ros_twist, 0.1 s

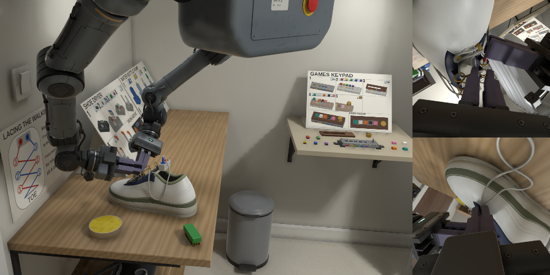R 426 18 85, -41 62 -67, -39 -78 -49, 5. L 393 44 116, -42 -86 -29, 58 -50 65, 12. Base. Camera -542 642 648, 68 -64 -36, -68 -73 3

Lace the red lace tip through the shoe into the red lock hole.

right_twist: {linear: {x: -0.004, y: 0.006, z: 0.003}, angular: {x: -0.08, y: 0.20, z: 0.01}}
right_gripper: {position: 0.002}
left_twist: {linear: {x: -0.009, y: -0.021, z: -0.004}, angular: {x: 0.00, y: 0.00, z: 0.00}}
left_gripper: {position: 0.012}
cmd_vel: {linear: {x: 0.000, y: 0.000}, angular: {z: 0.00}}
